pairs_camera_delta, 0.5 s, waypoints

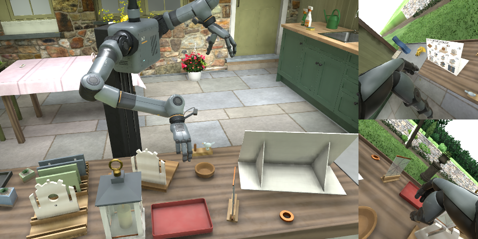R 26 148 1132, 6 95 30, 16 29 -94, 36, tips 17 20 124, 26 73 125, 6 73 125, -13 40 67. L 193 -313 1300, 3 88 47, -92 -15 35, 96, tips 17 13 122, 29 -106 123, 6 -107 125, -18 -107 121. Base. Camera 1640, -3 -88 -47

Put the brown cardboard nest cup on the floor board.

R: position x=+65 y=+14 z=+128 rotation rx=-5.2 ry=-13.4 rz=-8.7 grip=+1 thumb thumb_x=+0 thumb_y=+0 thumb_z=+0 index index_x=+0 index_y=-1 index_z=+0 middle middle_x=+0 middle_y=+0 middle_z=+0 ring ring_x=+0 ring_y=+0 ring_z=+0 | L: position x=+0 y=+0 z=+0 | base forward=+0 left=+0 turn_left=+0.0
